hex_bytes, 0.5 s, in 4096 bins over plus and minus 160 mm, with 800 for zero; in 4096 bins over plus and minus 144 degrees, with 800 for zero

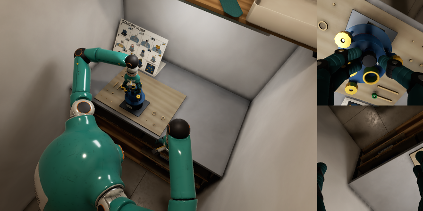R 123 787 296, 0 100 0, -49 0 87, 126, tips 0 -75 146, 12 74 147, -12 74 147. L -61 947 762, 0 100 0, -99 0 13, 24, tips 0 21 146, 12 -20 146, -12 -20 147. Base. Camera 1145, 9 82 57, 99 -11 0

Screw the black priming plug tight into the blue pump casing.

80080080080080080000080080080080080080080080080081B7F57FA7FC8004E0CDC800800800800800800800800800800800800
